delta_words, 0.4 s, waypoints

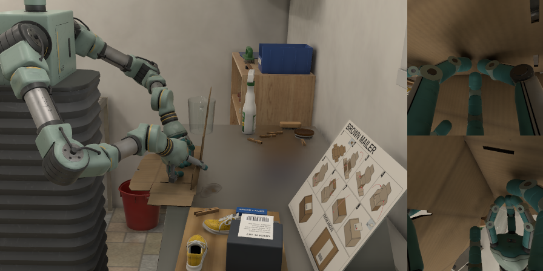R -27 549 1458, 52 56 65, -77 -3 64, 88, tips 0 -50 147, 45 26 147, -46 27 147. L -53 587 1554, 36 84 -40, 8 40 91, 11, tips 0 12 145, 12 -7 147, -12 -7 147. Base. Camera 1487, 1 30 95, 100 -2 0

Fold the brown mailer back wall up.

R left 1 down 12 tipnear 3 ccw 1 tipright 4 open 1t500500499i501500500m500500500 L right 1 down 9 away 2 tipaway 0 open 14t500521507i500500500m499499499 B500500500
